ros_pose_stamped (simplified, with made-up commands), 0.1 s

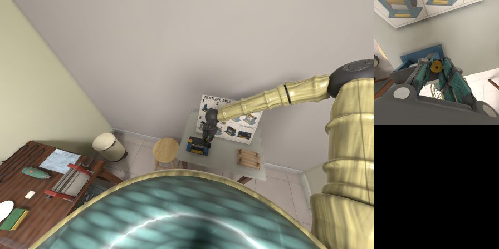R 602 -11 123, 0 0 -100, -56 -83 0, 24. Camera 124 17 863, 60 15 -78, 24 -97 0
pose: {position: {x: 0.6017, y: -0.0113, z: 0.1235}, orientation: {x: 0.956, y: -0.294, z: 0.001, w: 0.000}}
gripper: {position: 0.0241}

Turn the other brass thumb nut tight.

pose: {position: {x: 0.6012, y: -0.0108, z: 0.1233}, orientation: {x: 0.879, y: -0.477, z: 0.000, w: 0.000}}
gripper: {position: 0.0164}
